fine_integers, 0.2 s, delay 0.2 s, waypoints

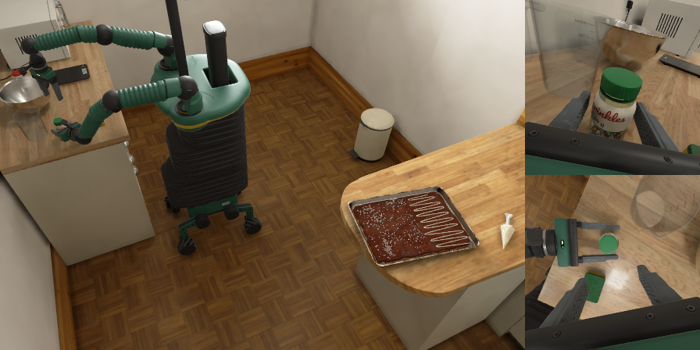R 655 -142 223, 0 0 -100, 70 -71 0, 76. L 687 -126 40, 47 -83 -29, -87 -49 0, 68. Base. Camera 281 1712 1383, -24 -63 -73, -93 36 0
65524,-14169,22305,-29076,-11860,41,7650,68690,-12581,4004,18453,-10701,13634,6786,0,0,0

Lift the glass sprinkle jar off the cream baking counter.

65625,-13350,22105,-29222,-11476,60,7350,68943,-13014,3913,18552,-10688,13641,3687,3,34,-2
